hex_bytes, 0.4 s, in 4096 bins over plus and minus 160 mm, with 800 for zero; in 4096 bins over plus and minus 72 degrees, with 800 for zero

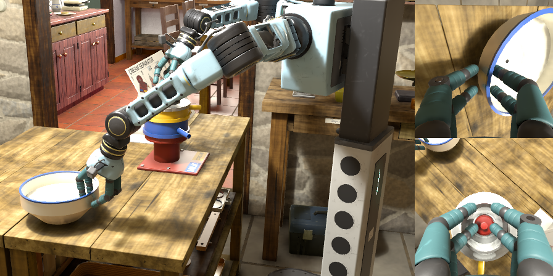R -127 370 1572, -46 84 -30, -55 0 84, 19, tips 18 -18 131, 19 18 131, -19 17 131, -19 -17 131. L -267 557 1152, -39 91 13, -87 -41 27, 15, tips 19 16 131, 19 -15 131, -19 -17 131, -19 17 131. Base. Camera 631, 1 33 94, 100 -2 0

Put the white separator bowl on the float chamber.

69A8EC5C7800800800D7A8008008008007F2801800800800800800800800800800800800800FFF8007B180080085780180083B8008007C5800800800800
